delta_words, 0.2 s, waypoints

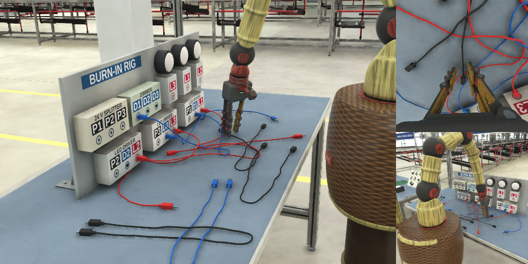R 99 527 1457, -12 98 17, -83 0 -56, 30. Camera 558, -1 35 94, 100 4 0

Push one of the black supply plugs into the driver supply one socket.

R left 11 away 15
